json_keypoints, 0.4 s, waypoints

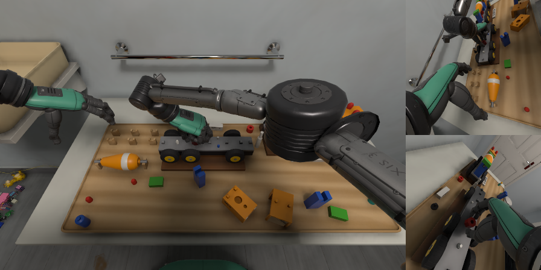R 500 26 836, -1 -4 -100, 4 -100 4, 32, tips 15 23 124, 24 70 125, 6 70 125, -10 40 66, -22 40 59. L 444 302 940, 0 1 -100, -53 85 1, 96, tips 15 19 120, 21 -112 120, 4 -113 121, -12 -113 118, -29 -110 98. Base. Head 0 43. Camera 136 1 1291, 64 0 -77, 0 -100 0
{"right": {"points": [501.7, 30.2, 956.0, 499.1, 51.9, 835.2, 501.1, -0.2, 837.0], "thumb": [14.9, 23.2, 124.1], "index": [23.8, 70.2, 125.4], "middle": [5.9, 70.5, 125.4], "ring": [-9.9, 39.9, 65.8], "little": [-21.5, 39.5, 59.1]}, "left": {"points": [444.6, 301.3, 1059.6, 413.3, 351.5, 940.2, 475.3, 253.5, 939.1], "thumb": [15.2, 18.9, 119.6], "index": [20.9, -111.9, 120.4], "middle": [4.0, -113.1, 121.3], "ring": [-12.4, -113.0, 117.8], "little": [-28.6, -110.0, 97.8]}, "base": [0.0, 0.0, 0.000], "head": [0.001, 0.751]}

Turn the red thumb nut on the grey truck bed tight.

{"right": {"points": [502.9, 32.2, 959.0, 479.3, 42.3, 839.0, 521.5, 11.8, 839.4], "thumb": [14.4, 23.2, 124.1], "index": [23.8, 69.7, 125.3], "middle": [5.8, 70.2, 125.4], "ring": [-10.0, 39.9, 65.8], "little": [-21.3, 39.6, 59.2]}, "left": {"points": [444.6, 300.9, 1060.1, 413.4, 351.2, 940.7, 475.4, 253.1, 939.5], "thumb": [15.3, 19.1, 119.2], "index": [20.9, -112.0, 120.3], "middle": [4.0, -112.3, 121.8], "ring": [-12.4, -112.6, 118.3], "little": [-28.5, -110.5, 97.9]}, "base": [0.0, 0.1, 0.000], "head": [0.002, 0.751]}
